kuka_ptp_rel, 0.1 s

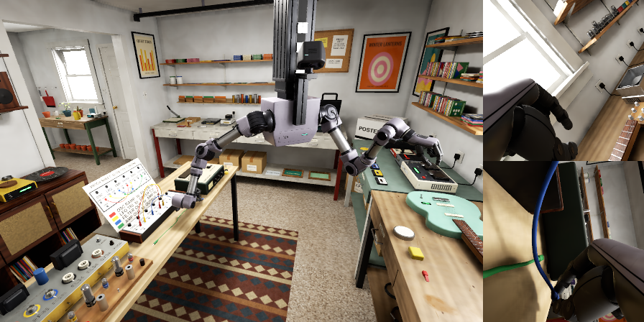R joints -46 50 60 82 -105 130, -192 -532 855, -20 75 -63, -94 4 35, 0, tips 13 37 124, 21 55 125, 5 45 66, -12 41 59, -27 39 53. L joints 28 17 123 -5 -89 15, 565 393 1255, 43 21 -88, -84 -26 -47, 7, tips 15 -31 124, 22 -62 125, 5 -43 74, -11 -40 66, -27 -37 59. Torso joints 724. Base. Camera 1179 -692 1678, -88 29 -38, 33 94 -3

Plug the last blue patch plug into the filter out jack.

R: PTP_REL {A1 -0.60, A2 -0.09, A3 1.88, A4 -5.43, A5 -0.78, A6 0.29}
R: SET_middle({middle_x 0.0, middle_y -1.2, middle_z 1.2})
L: GRIP(6.8)
